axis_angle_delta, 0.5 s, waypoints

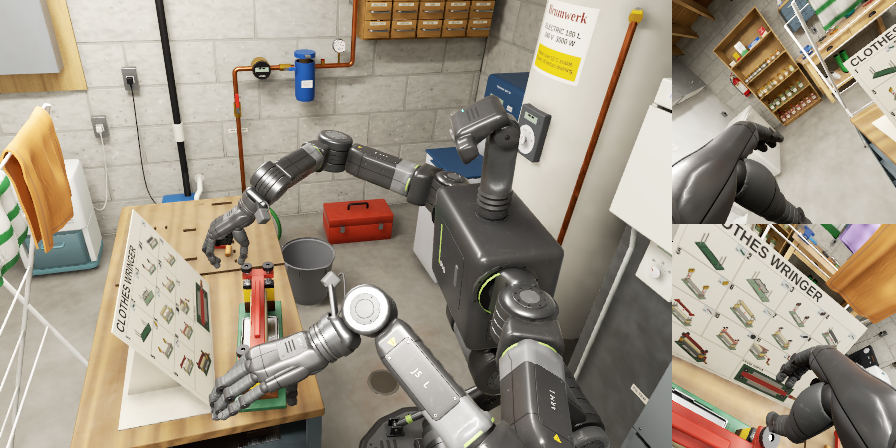R 579 -124 192, 1 1 -100, 100 3 1, 38, tips 15 20 125, 24 73 126, 6 73 125, -10 40 66, -21 39 59. L 495 332 272, 34 7 -94, -92 -18 -34, 96, tips 15 12 123, 21 -106 124, 4 -106 125, -13 -107 122, -28 -104 102. Base. Camera 443 807 881, -10 -84 -54, -99 10 3

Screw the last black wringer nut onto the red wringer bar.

right position: 3.3 -19.0 -5.5; rotation: -0.17 0.66 -0.74 0.3; gripper: 3.8; thumb: 0.0 0.0 0.0; index: 0.0 0.0 0.0; middle: 0.0 0.0 0.0; ring: 0.0 0.1 0.0; little: 0.1 0.0 0.0
left position: 0.0 0.0 0.0
base: 0.0 0.0 0.0
